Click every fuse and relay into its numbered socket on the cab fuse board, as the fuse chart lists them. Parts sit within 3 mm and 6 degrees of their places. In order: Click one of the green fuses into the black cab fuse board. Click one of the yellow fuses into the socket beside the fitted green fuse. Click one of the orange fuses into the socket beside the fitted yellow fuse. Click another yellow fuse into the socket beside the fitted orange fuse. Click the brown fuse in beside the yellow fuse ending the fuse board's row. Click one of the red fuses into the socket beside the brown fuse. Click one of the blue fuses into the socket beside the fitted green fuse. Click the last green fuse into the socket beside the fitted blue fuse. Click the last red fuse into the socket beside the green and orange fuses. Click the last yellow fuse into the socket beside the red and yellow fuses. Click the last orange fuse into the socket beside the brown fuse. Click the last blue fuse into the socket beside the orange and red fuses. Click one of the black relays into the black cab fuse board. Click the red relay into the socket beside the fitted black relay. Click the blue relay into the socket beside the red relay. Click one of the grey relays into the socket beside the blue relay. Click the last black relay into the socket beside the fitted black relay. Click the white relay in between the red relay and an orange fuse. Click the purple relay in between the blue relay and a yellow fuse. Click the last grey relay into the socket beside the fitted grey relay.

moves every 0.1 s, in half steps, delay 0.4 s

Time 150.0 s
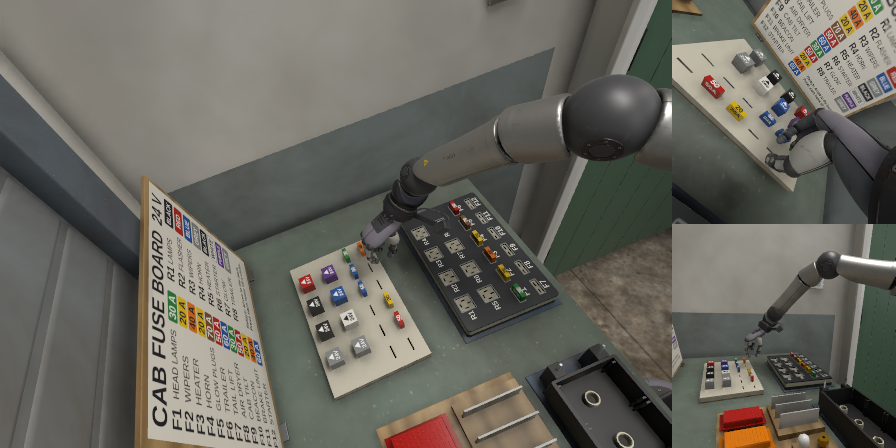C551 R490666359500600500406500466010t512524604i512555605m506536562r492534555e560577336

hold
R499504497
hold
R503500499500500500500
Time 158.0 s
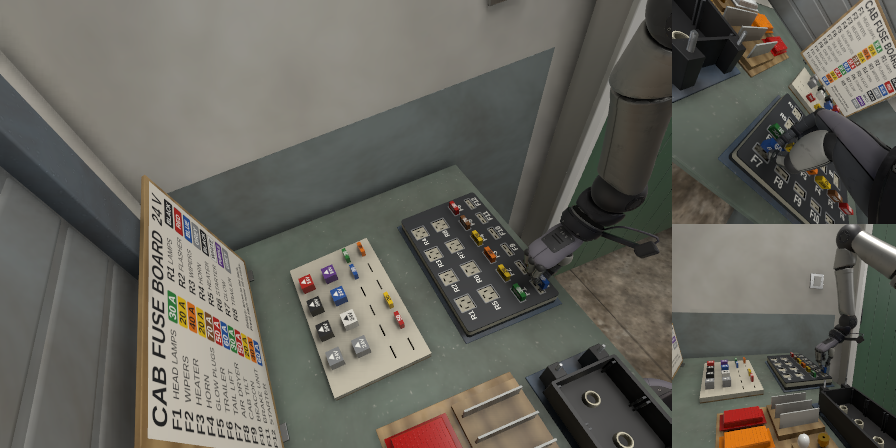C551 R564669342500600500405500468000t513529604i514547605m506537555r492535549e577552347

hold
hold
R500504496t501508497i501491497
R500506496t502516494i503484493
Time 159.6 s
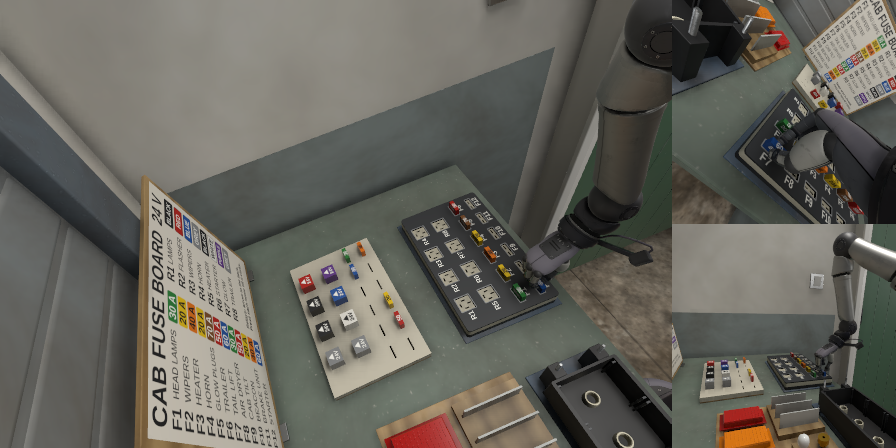C551 R564674342499600500405499469000t513531603i514546605m506538553r492536547e576557350

hold
Rt501512496i502488495
Rt500501500i500499500
R501486498t500499500i500501500
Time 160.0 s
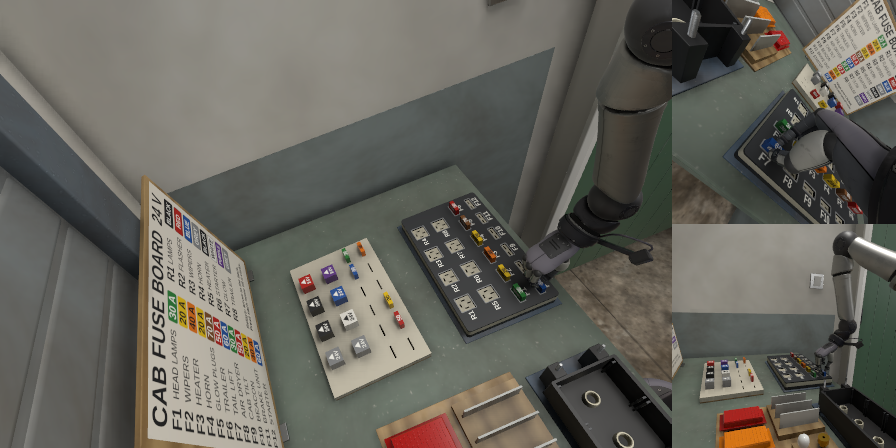C551 R564673342500600500405500469000t513530604i514546605m506538553r492536547e576557349

R501476498t500498500i500502500
R493466501t500497499i499503499
R479464505t500496500i499506500m500500502r500499502
R452470513m500501503r500498505
R424478523m500500504r500498506
R396488533500498500500m499499506r500499505
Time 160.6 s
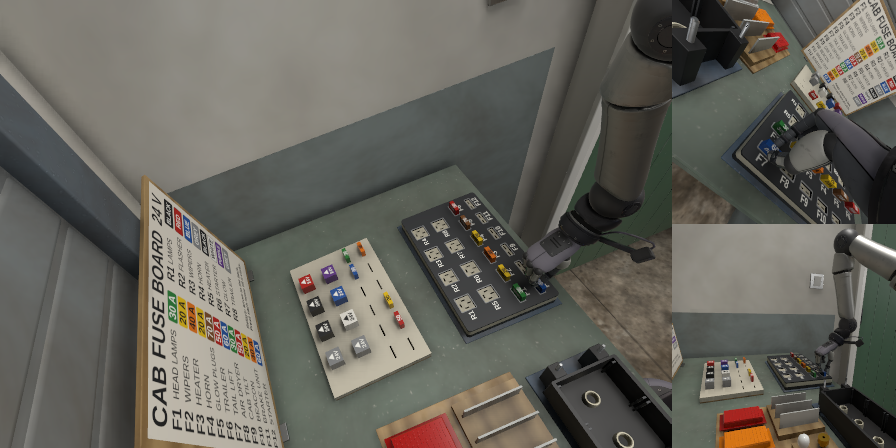C551 R564671342499600500405499469003t513528604i513548605m506538553r492536547e576555348

R375494540i500501500m499498504r500499504
R361496544500498500500m500499503
R355496547500498500500m500500503
R353496546502498501500m500500502
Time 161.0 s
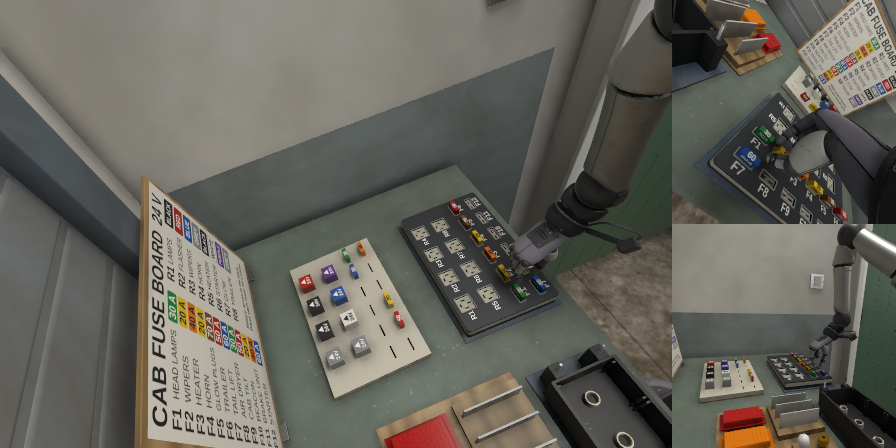C551 R556667344500600500405500469009t512524604i513554605m506538557r492534552e578550345

R352496548502498501500m500500502
R352496548502498501500
R354496549502498501500
R356498546
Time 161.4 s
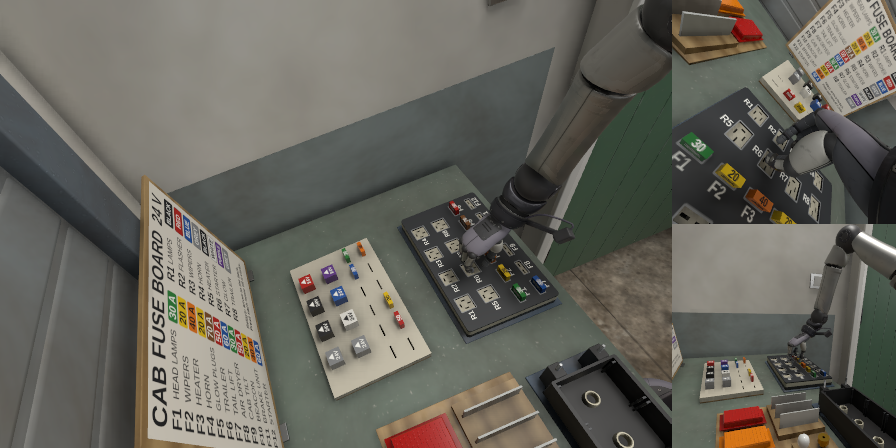C551 R535666351500600499406500467009t512524604i513555605m505537561r492533555e577553347

R362498542500498500500
R376500536
R396504529499498502500
R423508520
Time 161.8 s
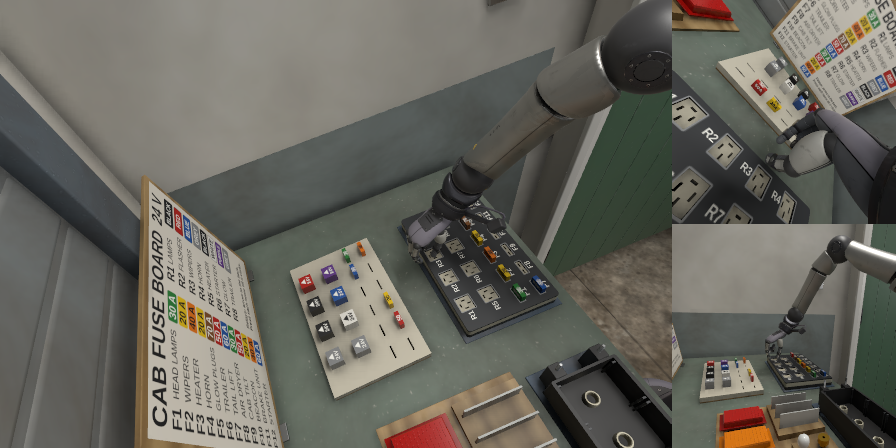C551 R511666360500600500406500466009t512524604i513555605m505536562r492533555e570561345

R449510511499498502500
R475510505
R490506502
R498504499
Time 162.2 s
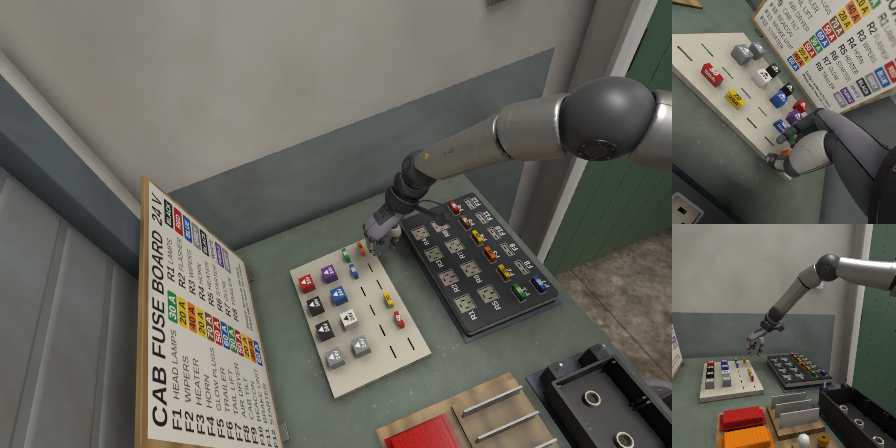C551 R492667366500600500406501465009t512524604i513555605m505536562r492533555e561578340

hold
hold
hold
hold
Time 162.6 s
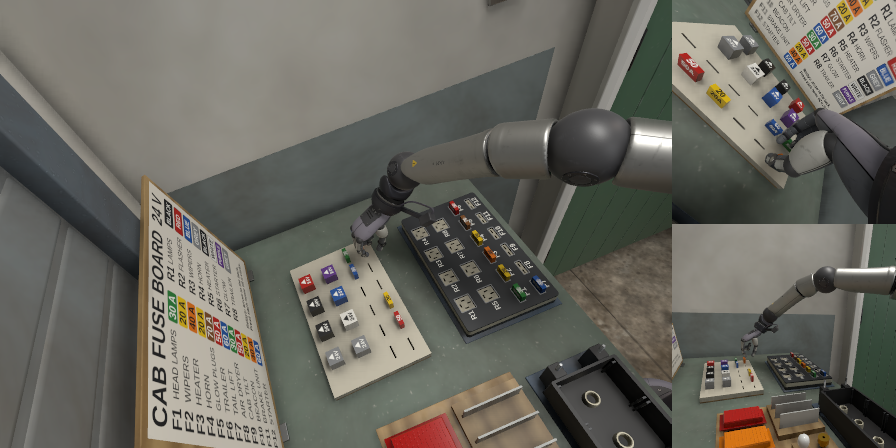C551 R487668367500600500407500464009t512524604i513555605m505536562r492533555e560588340

hold
hold
R504496500
hold
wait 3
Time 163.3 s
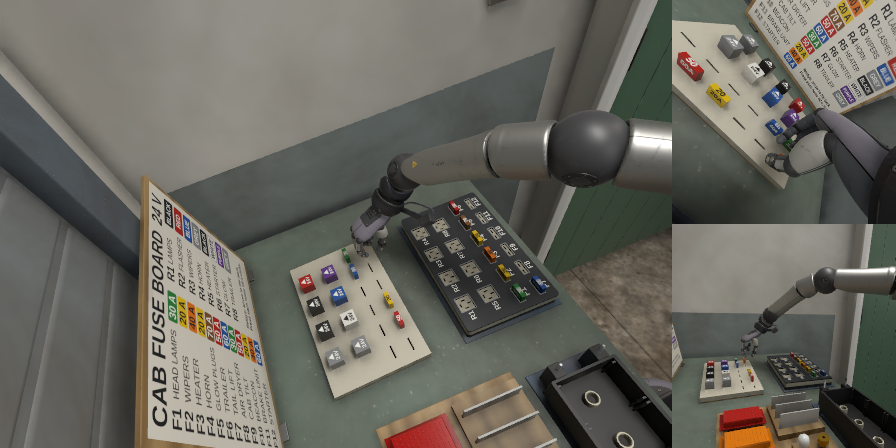C551 R487669367500600500407500464009t512524604i513555605m505536562r492533555e560588340

B504498500
B514491500
B526482500
B532476500
B530477501
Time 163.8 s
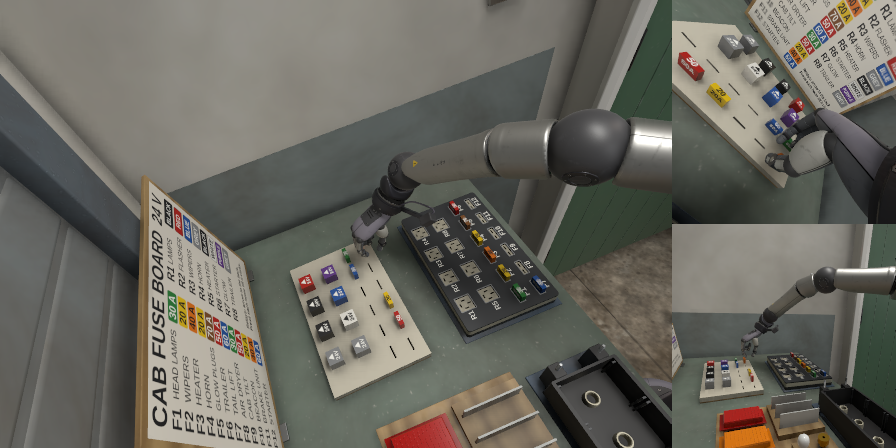C551 R487668367500600500407500464009t512524604i513555605m505536562r492533555e560588340

B520485501
hold
hold
hold
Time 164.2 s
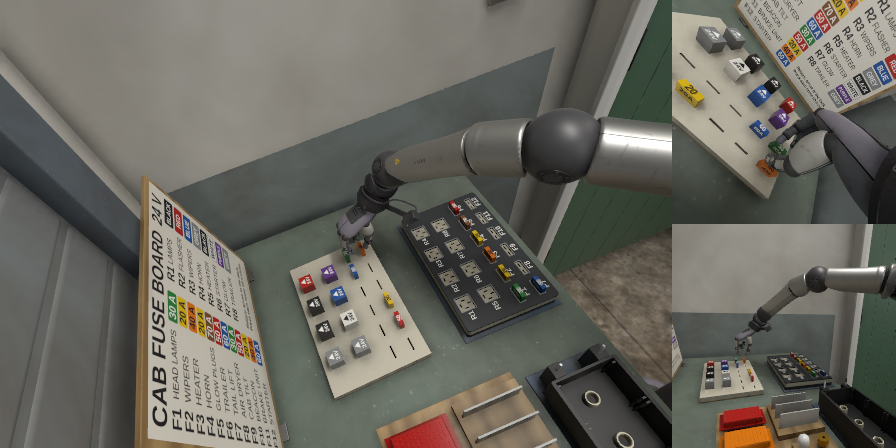C551 R477668370500600500407500465009t512524604i513555605m505536562r492533555e549588343

hold
hold
hold
hold
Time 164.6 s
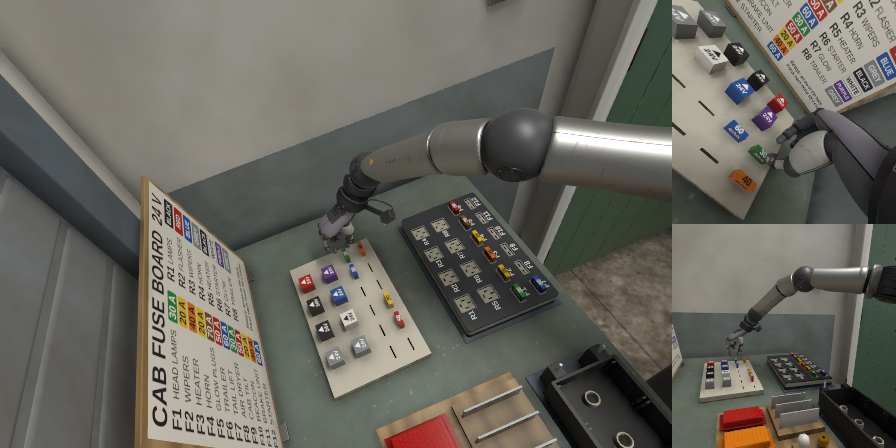C551 R470668372500600500407500464009t512524604i513555605m505536562r492533555e543587345

hold
R502510501
R500524504
R499532506
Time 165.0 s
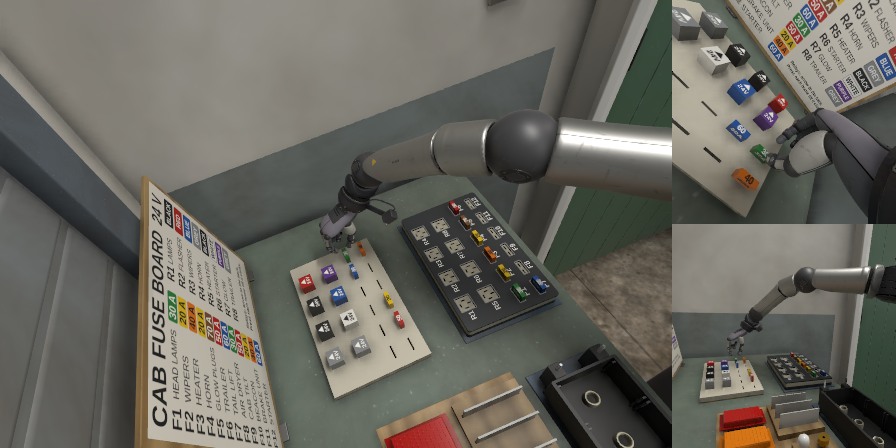C551 R470669372500600500407500464009t512524604i513555605m505536562r492533555e543588345

R501528503
R503526499
R504524497t500503500i500496500
R501520498t500504500i500495500
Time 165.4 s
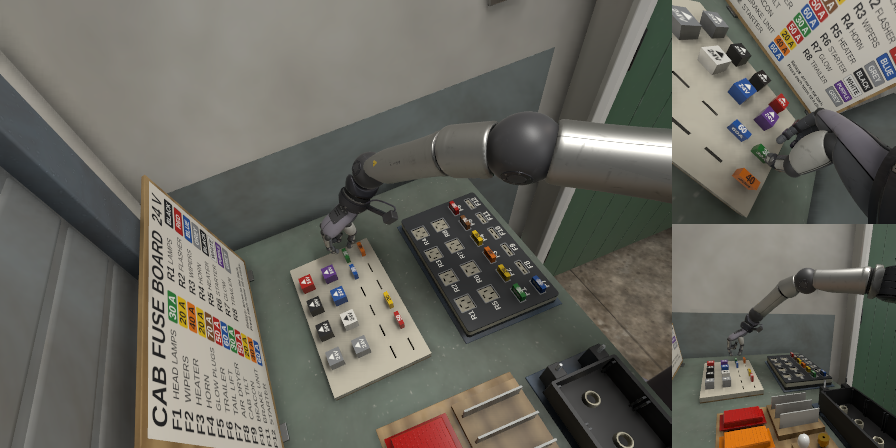C551 R470670372500600500407500464009t512524604i513555605m505536562r492533555e543590345

R501514498i500495500
R501508498t500504500i501494500
Ri501494500
Rt500504500i501494500
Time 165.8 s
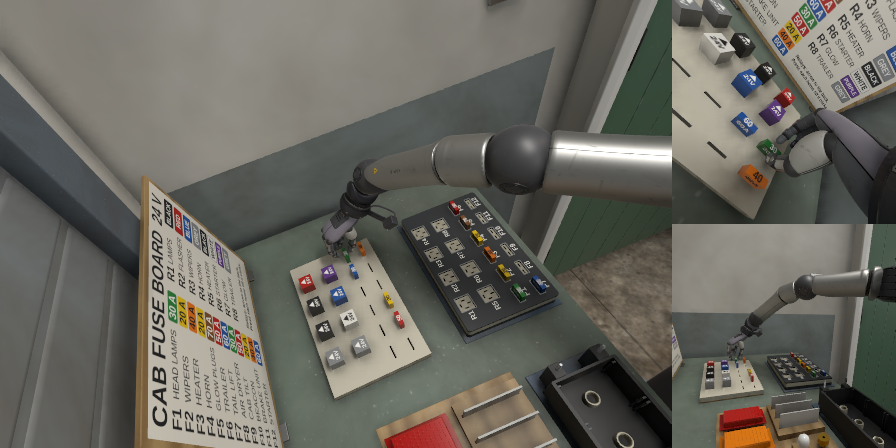C551 R470675373500600500407500464008t512524604i513554605m505536562r492533555e544595346

Rt500501500i500497499
Rt501506498i501493497m500500498r500501499
Rt501507497i501493496m500500497r500500497
Rt501512497i501492498
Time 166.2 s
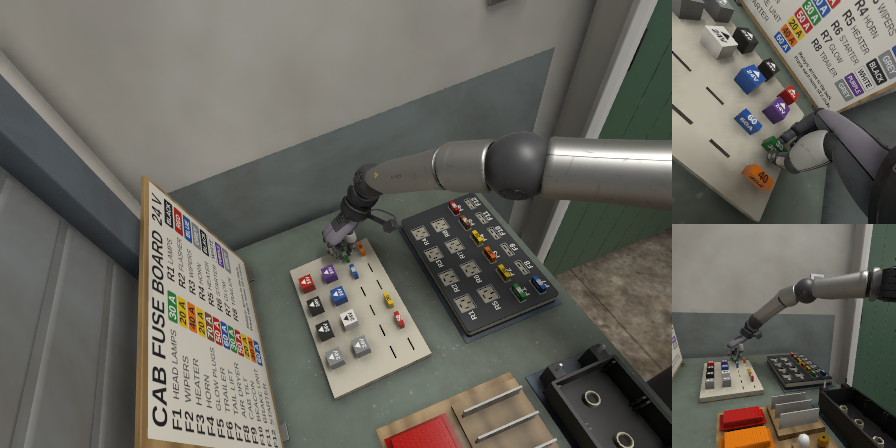C551 R470677373500600500407500464002t513528604i513548606m505536563r492533555e544598346

Rm500500497r500500498
Rt501510498m500500497r500500498
Ri502490497r500500498
Rm500500497r500500498
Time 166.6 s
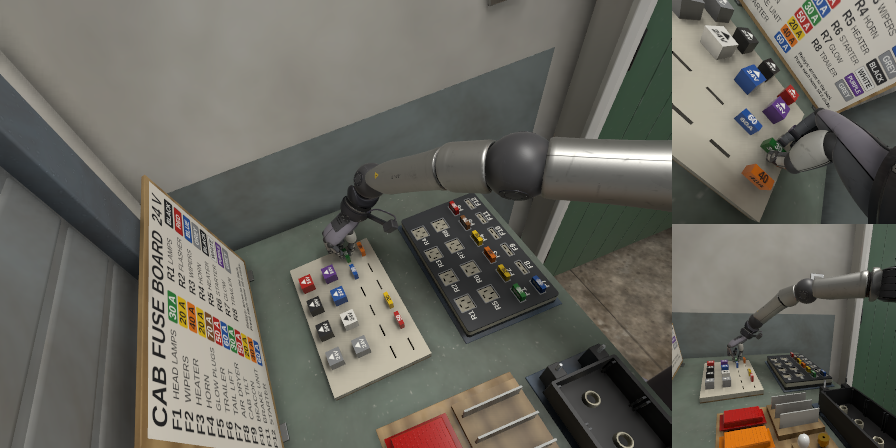C551 R470677373500600500407500464001t513528605i514545606m505537561r492534554e544598346

hold
R503498499
R503492499i501492497m500501498r500501499
R503484499
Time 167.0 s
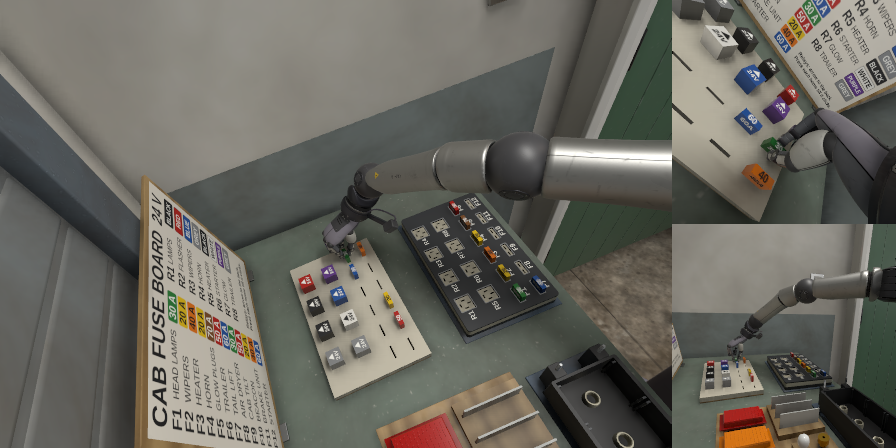C551 R470677373500600500407500464000t512528605i514545606m505537557r492534551e544598346

R503472499
R504458497r500501499
R514442494
R529430493500502500500
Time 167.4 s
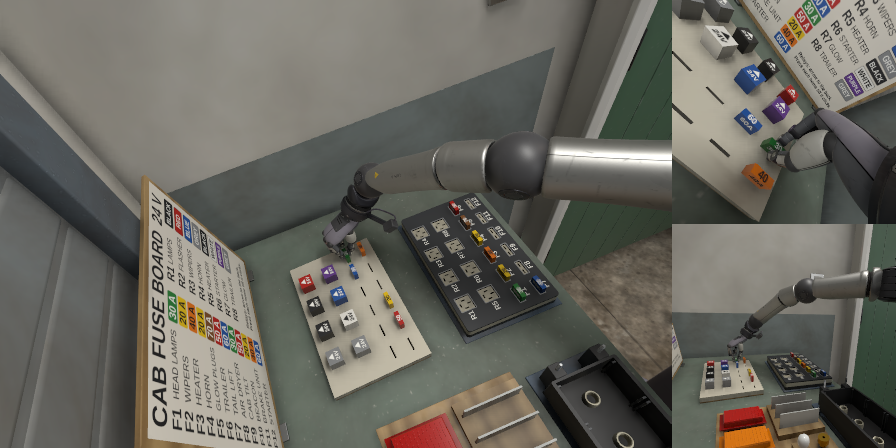C551 R470677373500600500407500464000t513528605i514545606m505537554r492534549e544598346

R557434487
R586446483e530368507
R616466473
R637482469t502512497i500494498
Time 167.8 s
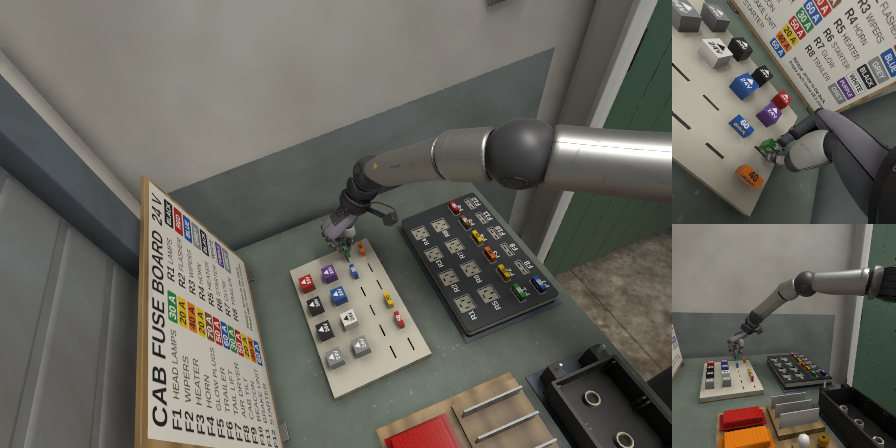C551 R471670372500600500407500464001t512527605i514544606m505538554r492535548e543592345

R650492464
R656498463501502498500
R658500462
R658500462
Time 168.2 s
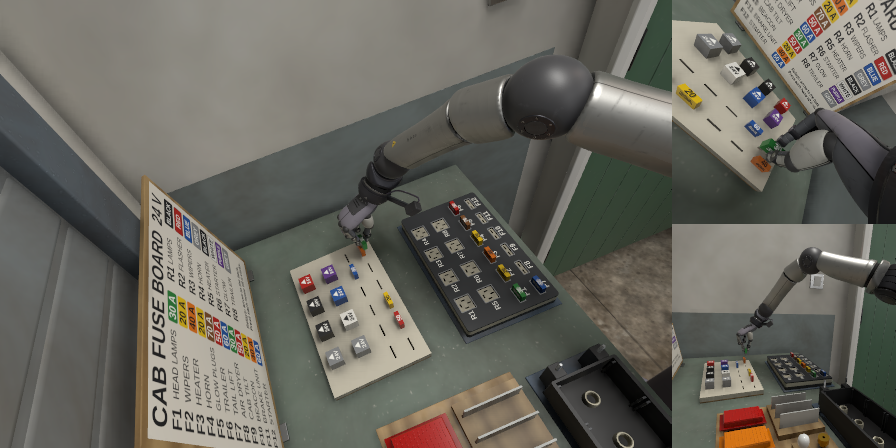C551 R483662370499600500406499466001t512527605i514544606m505538554r492536548e546572345

R657502461499500497500e556448518
R656500463e537458499
R655500465e513468480
R654500466500502500500e499478472
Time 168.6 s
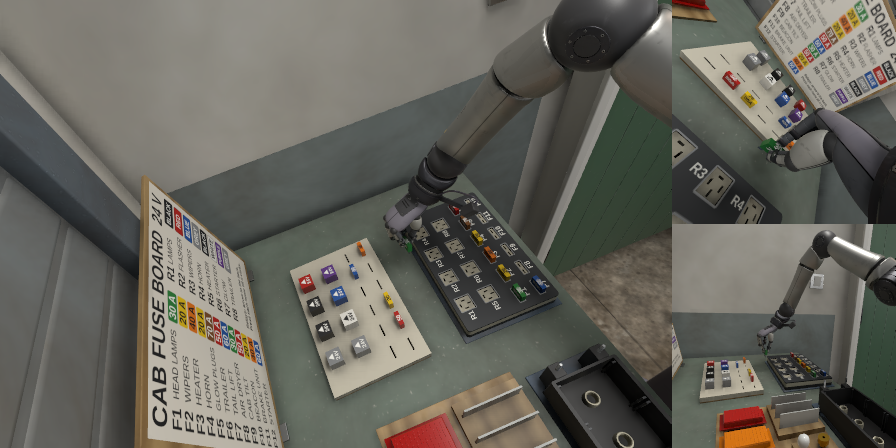C551 R507662365499600500406499466001t513528605i514544606m505538554r492536548e558556352

R650500469
R645504471
R627512475501502498500
R604524476
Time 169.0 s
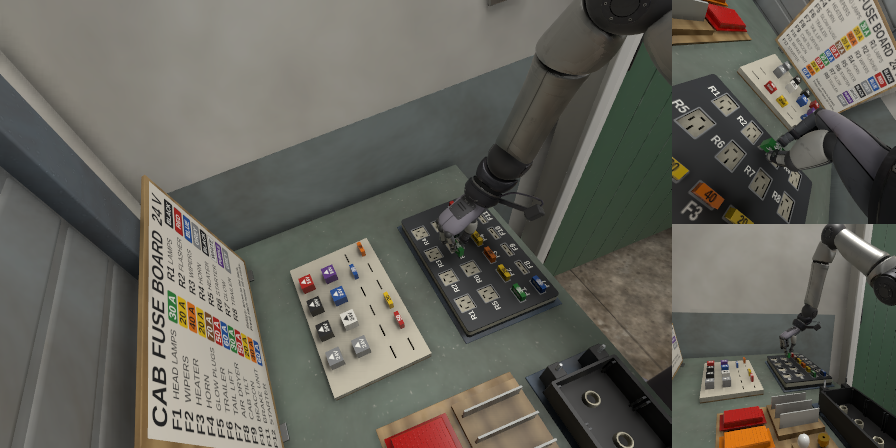C551 R532662359500600500406500466001t513528605i514544606m505538554r492536548e565548353

R570530483
R541532488
R519526494
hold
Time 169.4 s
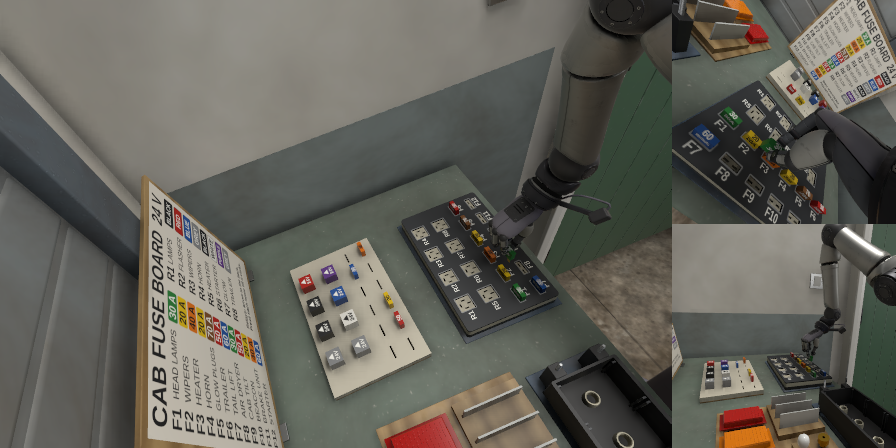C551 R554663355499600500406499467001t513528605i514545606m505538554r492536548e565548351

R503510499
hold
hold
hold
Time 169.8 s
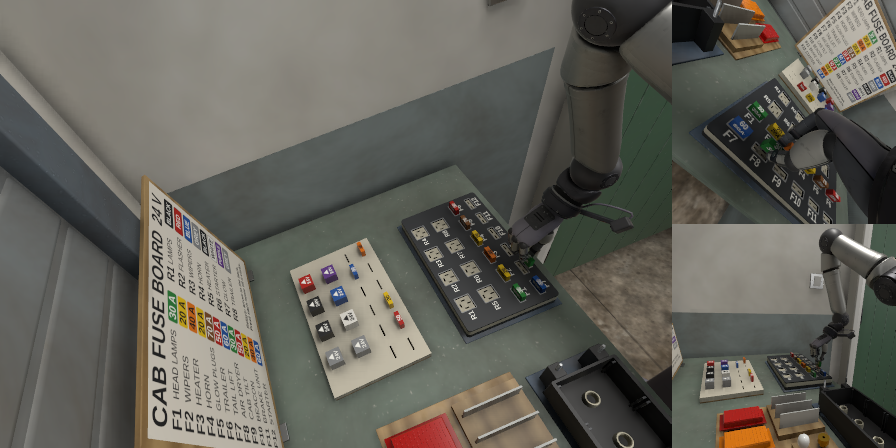C551 R560668354500600500405500468000t513528605i514545606m505538554r492536548e564553356

hold
hold
hold
R499500497
hold
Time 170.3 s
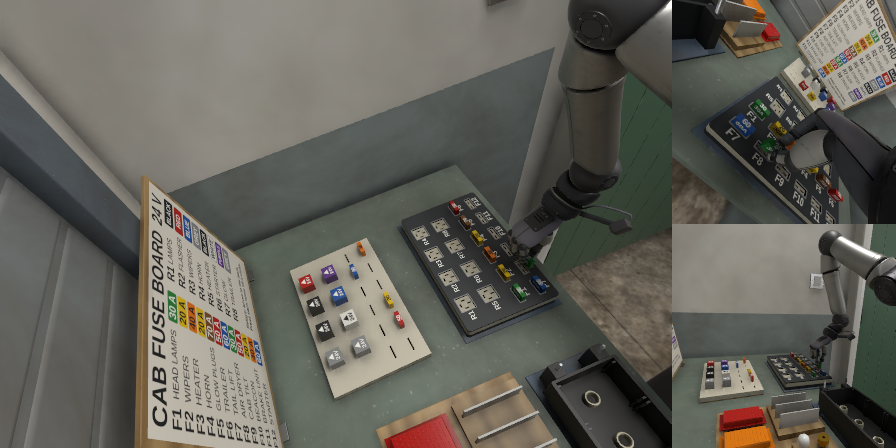C551 R561669354500600500405500468000t513528605i514545606m505538554r492536548e564554357

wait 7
R496500498496506503500
R494502499494512503500
R496504500
R498506499
R499508497
R499510497
R501510498
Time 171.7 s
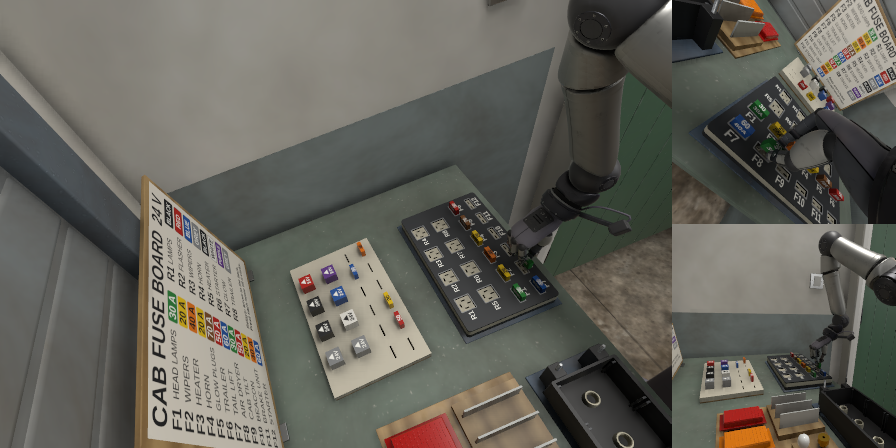C551 R560669354499600499405499470000t513528605i514545606m505538554r492536548e564555358

R501510498
R501508498
hold
hold
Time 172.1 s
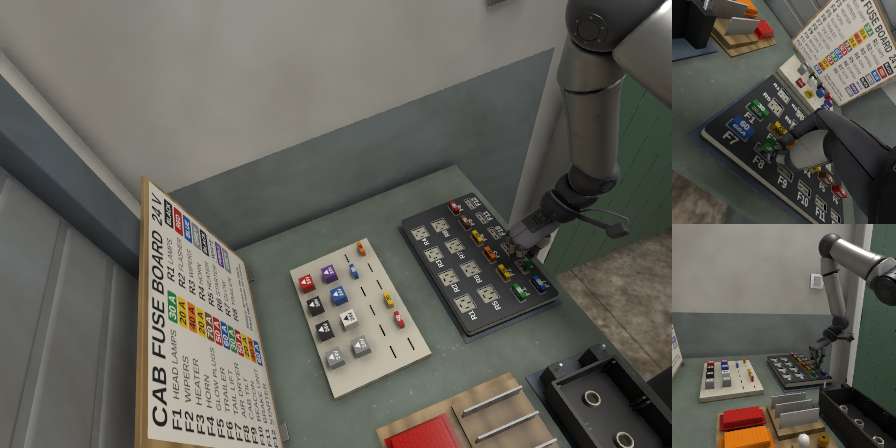C551 R560671354499600497404498472000t513528605i514545606m505538554r492536548e565556360

hold
Rt503517494i502490496
Rt503520493i502487495r500500499
Rt503519493
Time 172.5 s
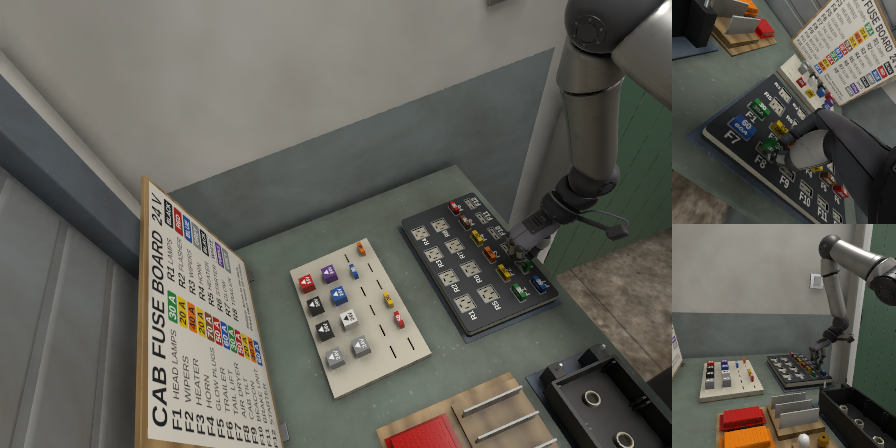C551 R560671353498600497404498473000t512528605i514545606m505538554r492536548e565557360

R500508500m500500499r500501499
hold
R500508500i503485494
hold
hold
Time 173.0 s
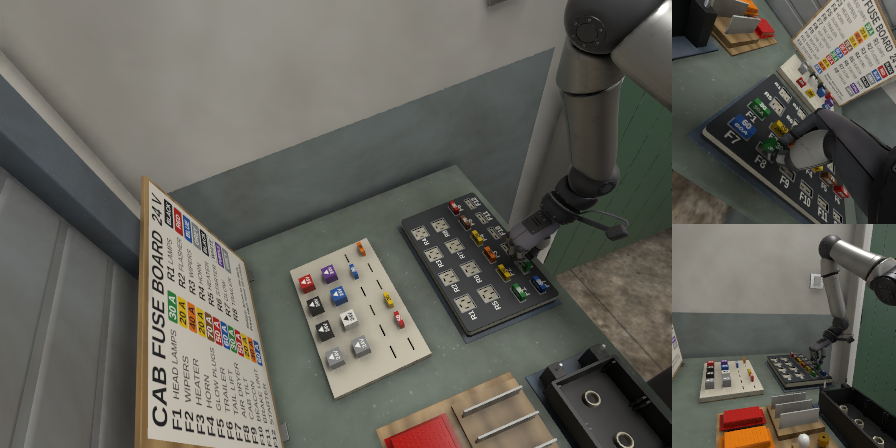C551 R560671353498600497404498473000t513529605i514544606m505538554r492536548e565557360

R502498496t502513495i500485494
R502492496t502511496i499486495
R502490496i500487495
R501490498t502510497i501488496
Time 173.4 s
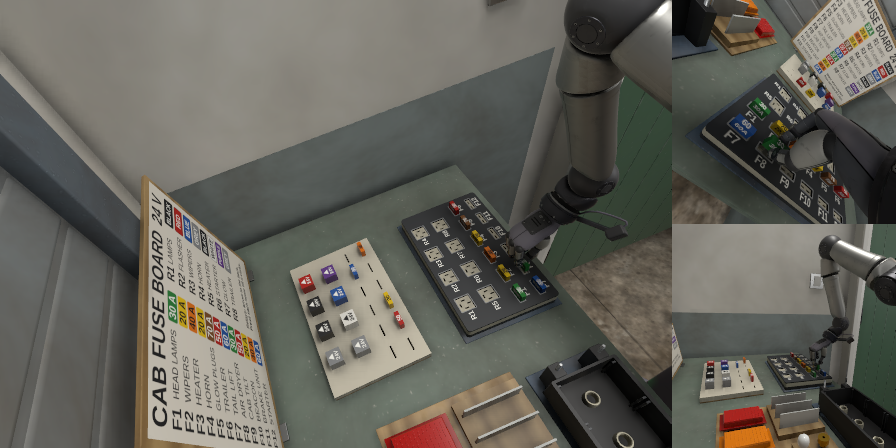C551 R559672354498600498404498473000t513531604i516547607m505538553r492536547e565557361

hold
Rt502510497i501489496
Rt502510497
Ri502490497
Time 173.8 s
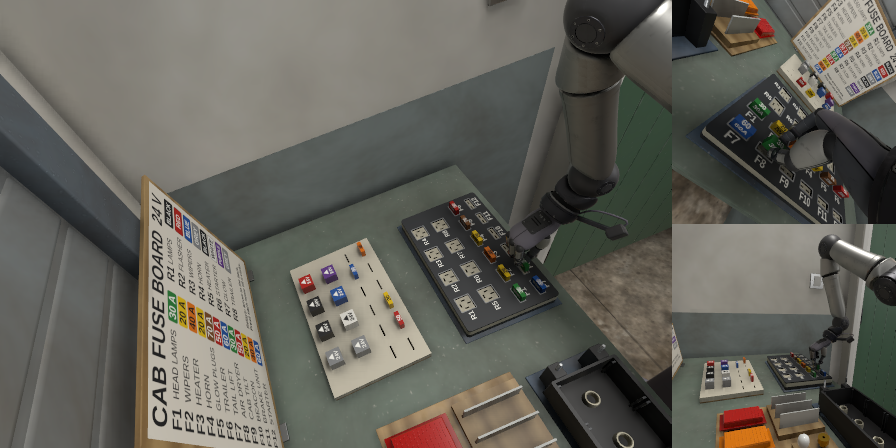C551 R560671354499600497404498473000t514531604i514547607m505538553r492536547e564557360

Rt501510497
hold
Rt500509497m500500501
Rr500499501
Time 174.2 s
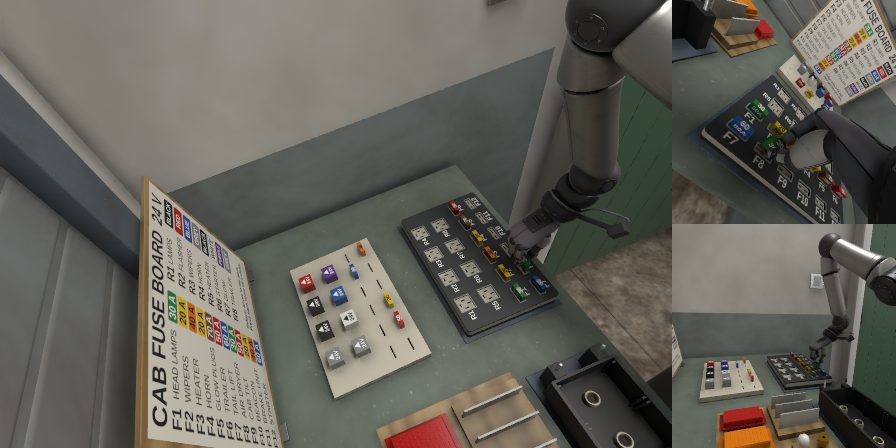C551 R560670354499600497404498473000t514530605i513547606m505538553r492536547e564556359

R501498498500498500500
R501498498500486500500
R502500501500476500500
R502502501500476500500
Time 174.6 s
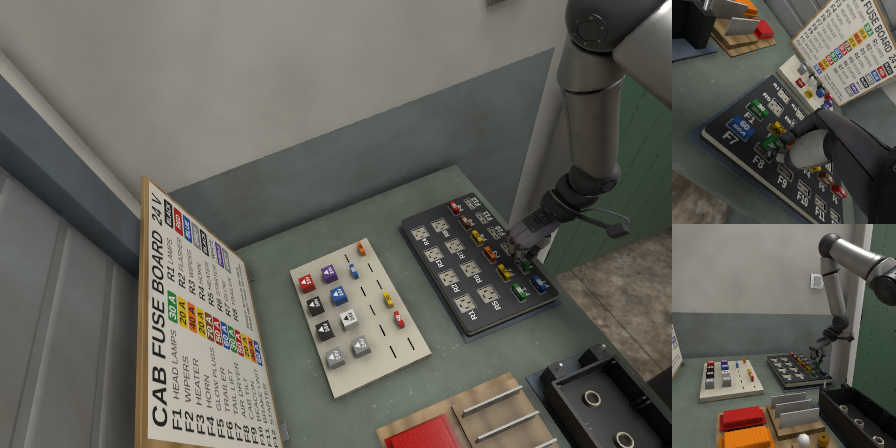C551 R560670354499600497404498473000t514531605i514548607m505538553r492536547e564556359

R500504500
R501506498
R501508498
R501510498e505510512
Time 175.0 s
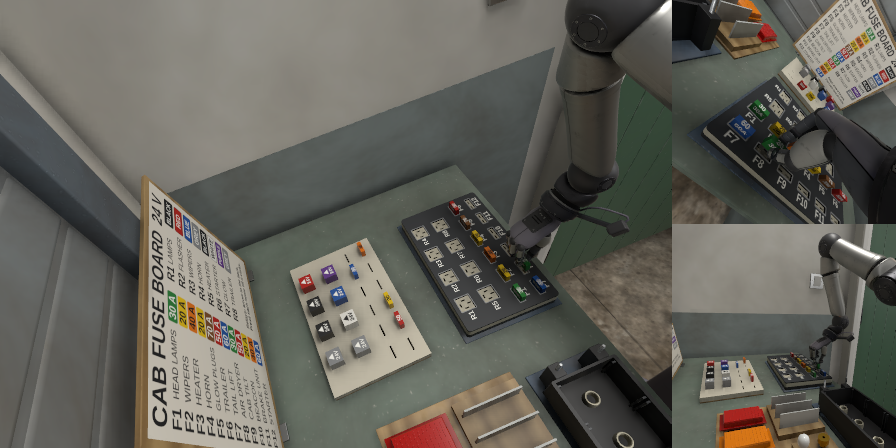C551 R560670354499600497405498467000t514531605i514548607m505538554r492535548e564556359

R501510498e505510512
R499508497e504508509
Re502506505
hold
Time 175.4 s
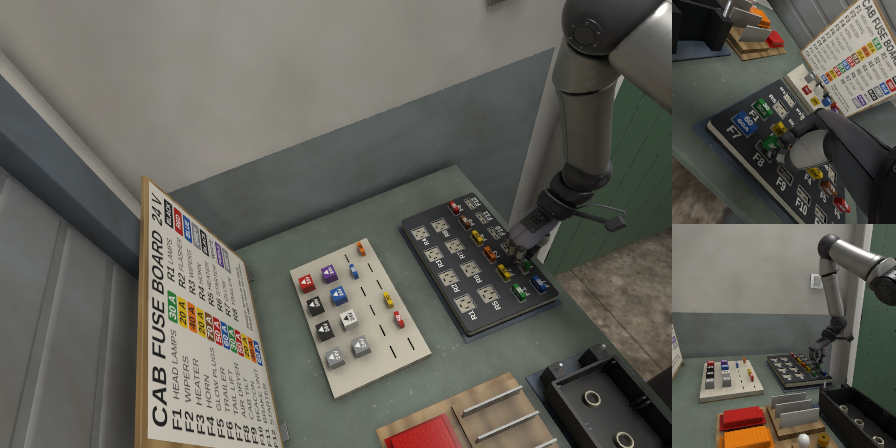C551 R560671354499600497408498461000t514531605i514548607m505538554r492535548e564557359

hold
R501504498t501510497i502487496
R502506501t501514495i502482493
R502508501t501515495r500501499
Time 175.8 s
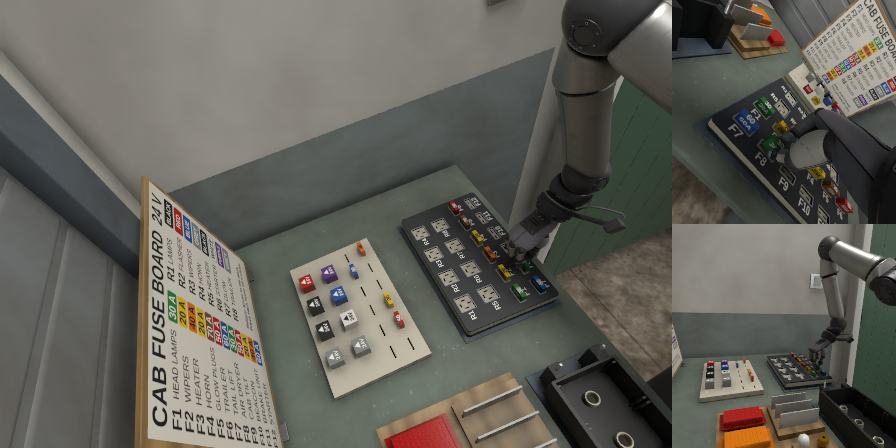C551 R560672354499600497408498461000t514531604i514548607m505538554r492535548e564558361

R501510498t500516494i499482492m500500499
R502506496t499517493i495483492
R502502496
Ri500485494
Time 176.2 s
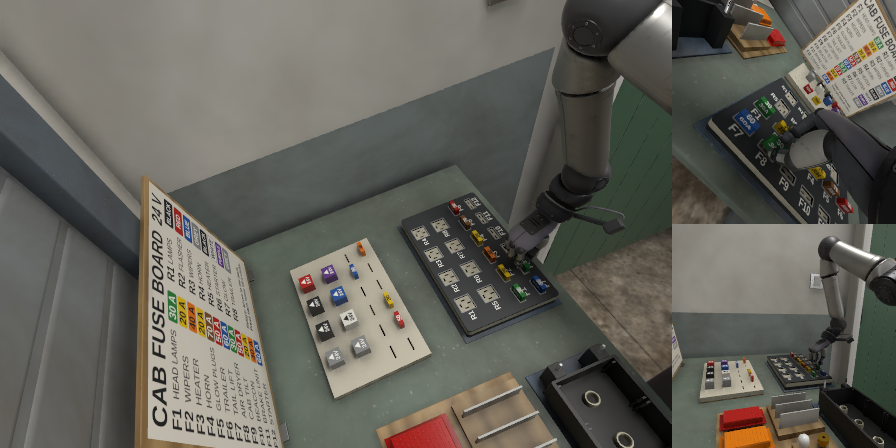C551 R560673354499600497408498461000t514531605i517547607m505538554r492535548e564558361

R500498500
hold
Rt500517494i493482492
hold
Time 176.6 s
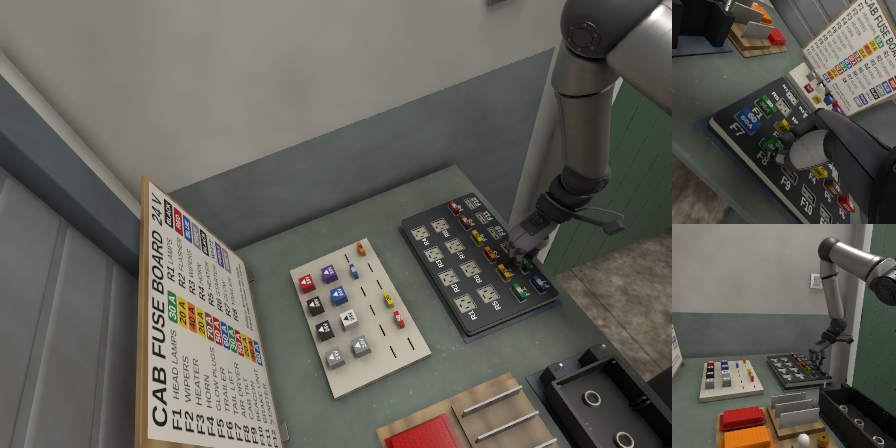C551 R560673354499600497408498461000t513529605i513545606m505538553r492536547e564559361

hold
Rt502517494i499483493
hold
Rt504517494i501484494
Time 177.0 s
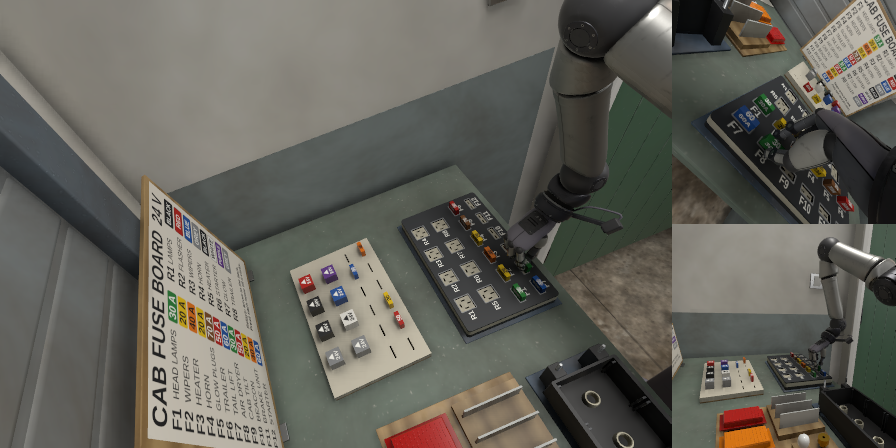C551 R560673354499600497408498462000t517528605i522545606m505538553r492536547e564558361

R499500502
hold
hold
hold
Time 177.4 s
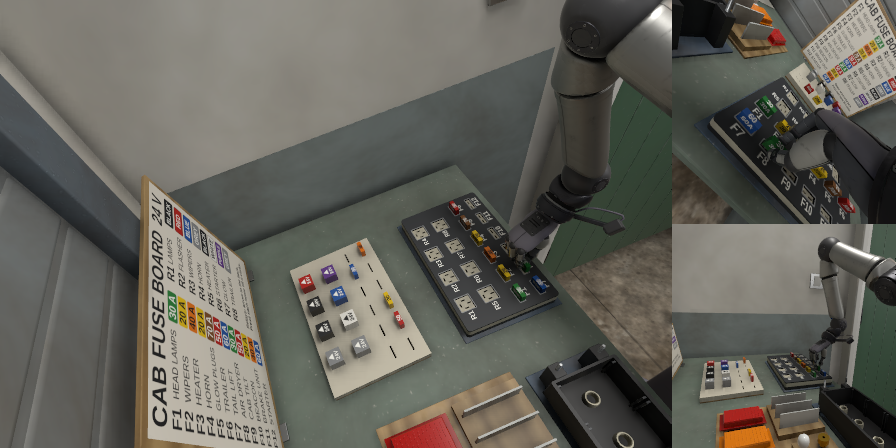C551 R560673354499600497408498461000t514530604i514546606m505538553r492536547e564559361

Rt503513496i502489496
Rt501505499i501496499
Rt500499500i500501500
Rt500497500i499501500
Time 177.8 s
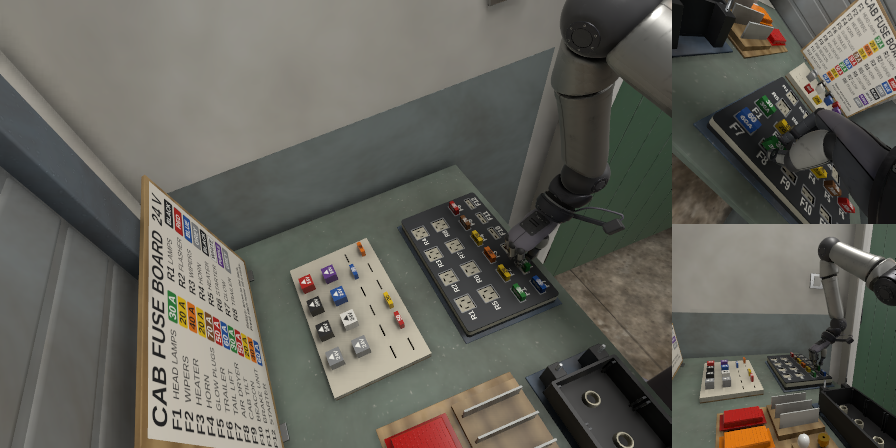C551 R560673354499600497408498461000t514529605i514545606m505538553r492536547e564559361

Rt500496500i499503500
Rt500496500i499505500
Rt499495500i498514500m500499504r500498504
Rt499498500i498512498m500499506r500499504
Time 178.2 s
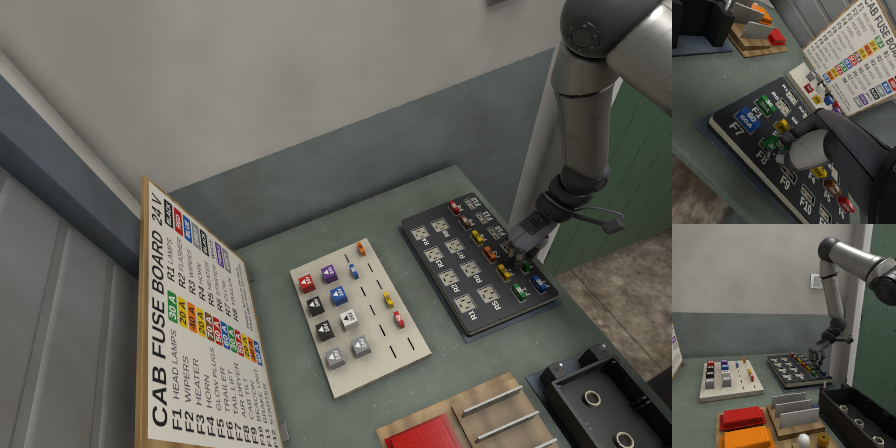C551 R560673354499600497408498461001t514529605i514547607m505538553r492536547e564559361

Rt499502500i499505498m500499505r500499504
Ri500499499m500500502r500499504
Ri500497500m500500502r500499504
R503492495
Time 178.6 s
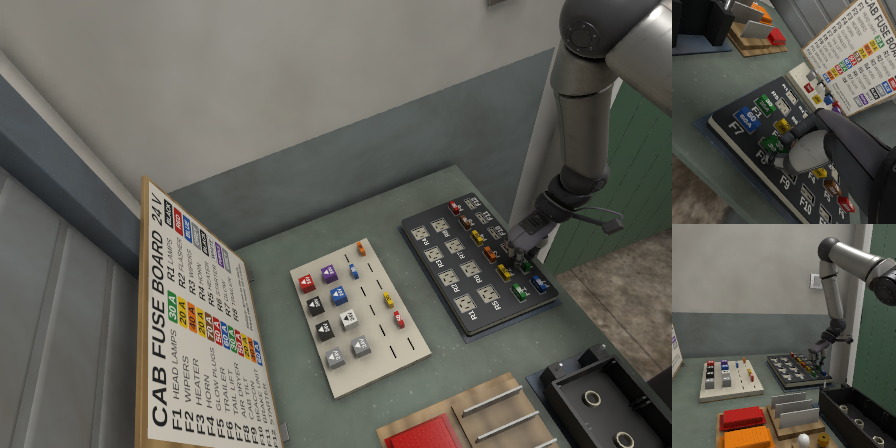C551 R560673354499600497408498461008t514524605i513550607m505537554r492536548e564559361

R504486493t500506499i501496500m500500504r500500502
R504486493t500507499i501495500
Ri501495500
Rt500504500i500495500
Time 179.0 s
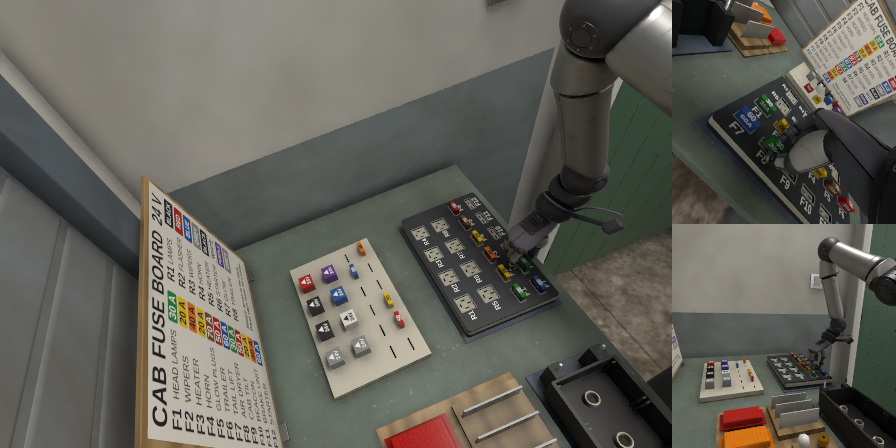C551 R560673354499600497408498461008t513525605i512555605m506536559r492534554e564559361

Rt500499500i500499500
Rt501510496i502490496m500500499r500500499
Rt502520491i503480491m500500497r500500497
Rt504527487i505475487
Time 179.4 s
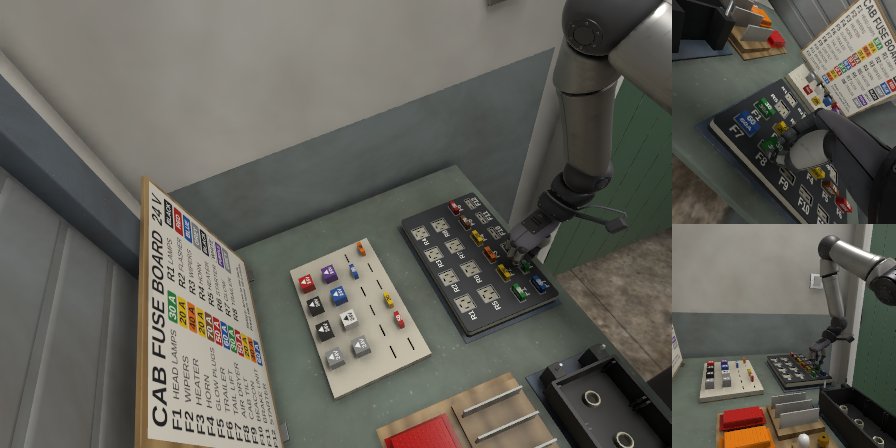C551 R560672354499600497408498461001t513530604i513551605m506536562r492534555e564557360

Rm500500497
R501500498t502525487i502475486m500500497r500500498
R501504498r500500498
R500510500t503525488m500500497r500500498
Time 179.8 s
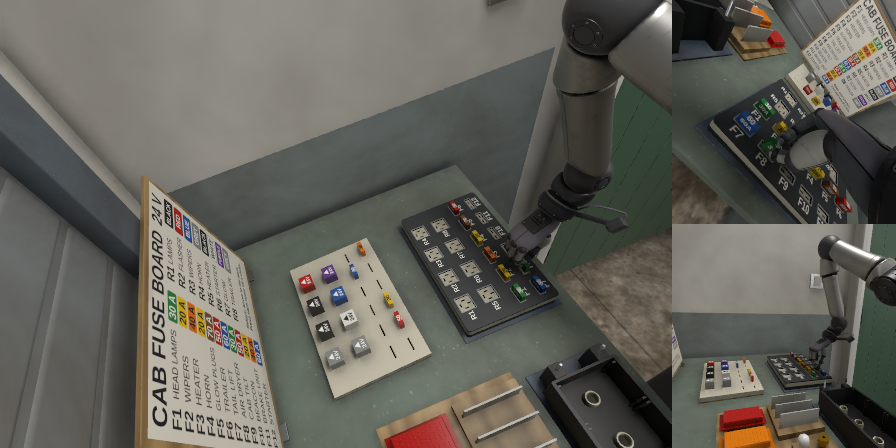C551 R560672354499600497408498461000t513532604i516548605m506536561r492534554e564557360

R500516500
R500520500m500500497r500500498
R501524498
R501522498
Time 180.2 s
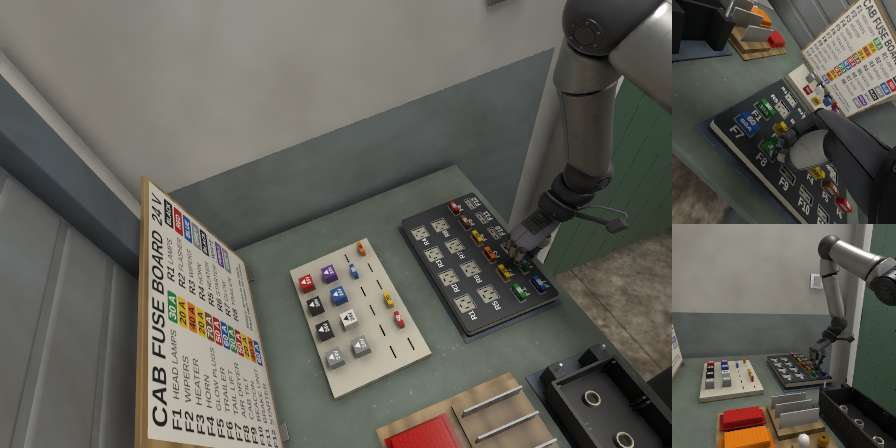C551 R560672353499600497408498461000t513533604i513548605m506536558r492534552e564557360

Ri505476487m500501498r500501498
R498504499
R498496499
R498494499
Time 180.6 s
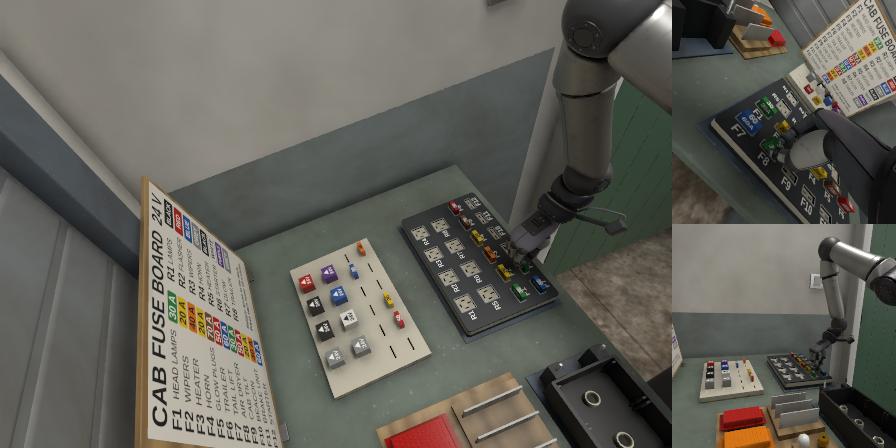C551 R560673354499600497408498461000t513533604i513548605m506537554r492534549e564559361

R498492499r499501499
hold
hold
hold
